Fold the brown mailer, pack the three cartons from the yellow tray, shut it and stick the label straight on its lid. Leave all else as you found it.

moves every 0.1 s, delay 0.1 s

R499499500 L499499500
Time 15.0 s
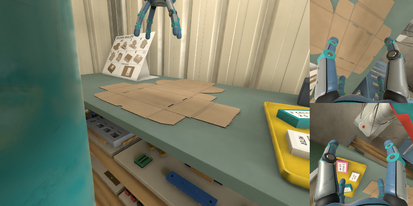C520 R541502259500600501449499586126t500427623i572500623m500572623r428500623e591450206 L502488367500600500552500415126t500573623i573500623m500427623r427500623e433448353 E559520

R499497500 L499497499
R500494499e501499500 L499494499e500497501
R500489499e501497500 L500488499e500493501
R499484499e500492501 L499484500e500488501
R499480500e499487501 L499480500e500485501
R499476500e499483500 L499476500e500482501
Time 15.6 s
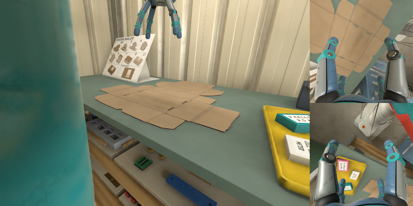C520 R541501259500600501449499586126t500427623i572500623m500572623r428500623e591452207 L502488367500600500552500415126t500573623i573500623m500427623r427500623e433448354 E559520

R499473499e499482500 L500472499e501481501
R499472499e499481500 L500472499e501481501
R499475500e499481500 L500476499e500481501
R499476500e499481500 L499477500e500480500
R499478500e499482500 L499478500e500481500
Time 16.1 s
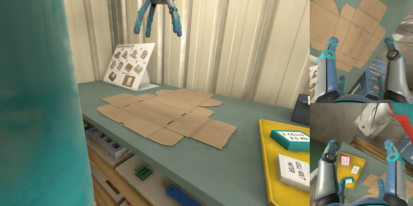C520 R541500259500600501448500586126t500427623i572500623m500572623r428500623e591455207 L502487367500600500552500415126t500573623i573500623m500427623r427500623e434451354 E559520

R500480499e500483500 L500480499e500483501
R500479499e500482500 L500479499e500482501
R500477500e500481500 L499477500e500480500
R499478500e499481500 L499478500e499481500
R499480499e500483500 L499480499e500483500
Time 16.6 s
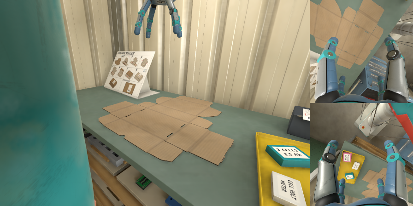C520 R542500259500600501449499586126t500427623i572500623m500572623r428500623e590455206 L502487367500600500552500415126t500573623i573500623m500427623r427500623e434451354 E559520

R499480499e500484500 L500480499e500483501
R499479500e500482500 L500478499e500482501
R499478500e500481500 L499477500e500481501
R499478499e500481500 L499478500e500481500
R499479499e500483500 L499480500e500482500
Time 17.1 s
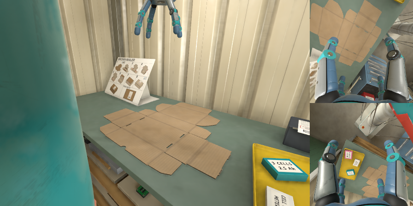C520 R542501259500600501449499586126t500427623i572500623m500572623r428500623e590457207 L502488367500600500552500415126t500573623i573500623m500427623r427500623e434453355 E559520

R500480499e500484500 L500480499e500484501
R500478500e500482501 L500478499e500483501
R499477500e500481501 L499477499e500481501
R499477500e500481501 L499476500e500481501
R499477499e500481500 L499477500e500481501
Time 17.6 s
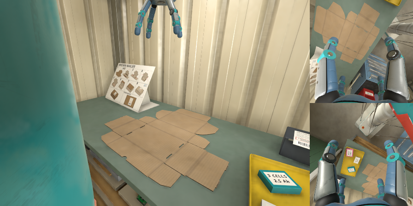C520 R542501259500600501449500586126t500427623i572500623m500572623r428500623e590458207 L502488367500600500552500415126t500573623i573500623m500427623r427500623e435454355 E559520

R499478499e500482500 L500479499e500482501
R499481499e500485501 L500481499e499483501
R499486500e501488501 L499485499e499485501
R499491500 L499491500
L499496500
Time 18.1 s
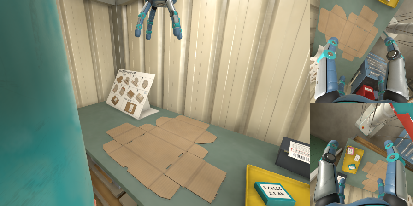C520 R542503259500600501449499586126t500427623i572500623m500572623r428500623e591461207 L502490367500600500552500415126t500573623i573500623m500427623r427500623e435457356 E559520

hold
R500497500
hold
hold
E498502
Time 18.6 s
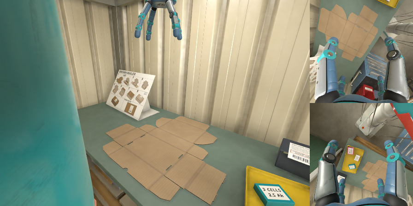C520 R542502260500600501449499586126t500427623i572500623m500572623r428500623e590461207 L502489367500600500552500415126t500573623i573500623m500427623r427500623e435457356 E559520

E481513
E453532
E425550
E414558
E426550
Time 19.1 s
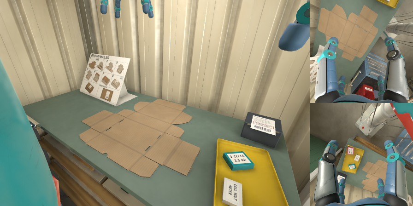C531 R530498271500600501426500567126t500427623i572500623m500572623r428500623e592457236 L461485362500600500575500434126t500573623i573500623m500427623r427500623e400453332 E541532

hold
hold
hold
hold
hold
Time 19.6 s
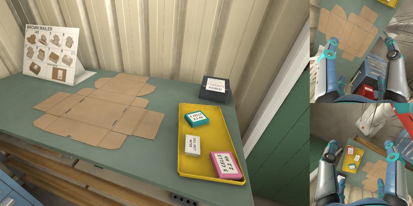C536 R525496275500600501419500558126t500427623i572500623m500572623r428500623e591455247 L446483358500600500582500443126t500573623i573500623m500427623r427500623e389451321 E535536

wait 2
L500499499500500499500
L502499498
L505500497499500497500
L510501496499501495500
L515502494498501493500
L520503492497501491500
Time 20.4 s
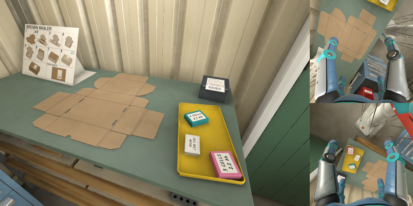C536 R525496275500600501419500558126t500427623i572500623m500572623r428500623e591455247 L451484356507600499581493442126t500573623i573500623m500427623r427500623e389452321 E535536

L524504489496501489500
L528503487495500486500e500499500
L532502484494499484500
L535500481493498483500
L538498479491498481500
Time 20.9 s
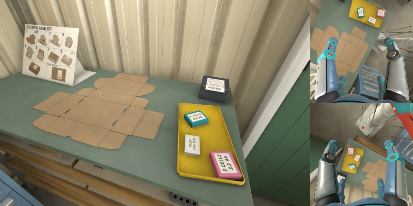C536 R525496275500600501419500558126t500427623i572500623m500572623r428500623e591455247 L468486349532594489577467445126t500573623i573500623m500427623r427500623e389453322 E535536

L540495478489497480500e501501501
L541491476486495479500e501501501
L541487474484493478500e500503501
L540484475482491478500e500504501
L539480478480489478500e500503501
